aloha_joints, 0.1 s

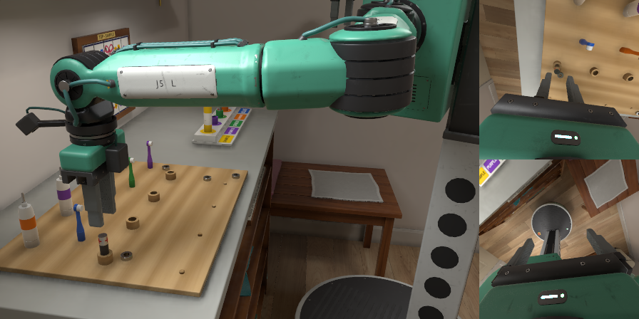R joints 117 46 -75 137 -52 98 -83, 302 -156 336, 0 0 -100, 0 -100 0, 110. L joints 92 106 -97 88 90 -85 4, 331 774 100, 1 0 -100, 38 -93 0, 31. Torso joints 646. Base. Camera -154 1152 426, 49 -79 -38, -85 -53 2
[1.613, 1.842, -1.690, 1.530, 1.566, -1.485, 0.074, 0.29, 2.041, 0.796, -1.309, 2.400, -0.901, 1.705, -1.446, 1.00, 0.646, 0.000, 0.000, 0.000]

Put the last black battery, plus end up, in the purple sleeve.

[1.600, 1.838, -1.713, 1.508, 1.569, -1.448, 0.057, 0.29, 2.041, 0.796, -1.309, 2.399, -0.901, 1.706, -1.446, 1.00, 0.646, 0.000, 0.000, 0.000]
